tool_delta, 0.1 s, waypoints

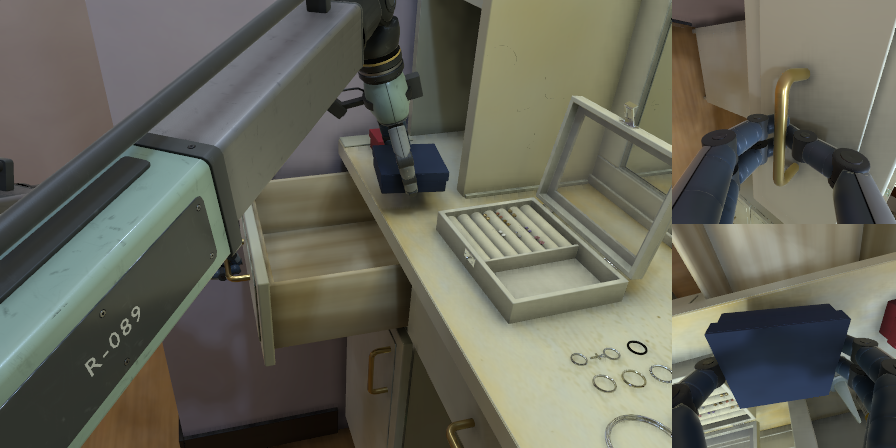R 100 373 740, 27 95 14, -9 -12 99, 89, tips 0 -55 146, 12 51 147, -12 52 147. L -166 552 736, 79 58 19, 57 -81 13, 0, tips 0 4 143, 12 -3 145, -12 -3 145. Camera 1287, 0 54 84, 100 0 0

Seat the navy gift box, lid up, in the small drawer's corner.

R511496495504498514485t500517500i500485500m500485500 L500497495501501499500t500490495i500508496m500508496
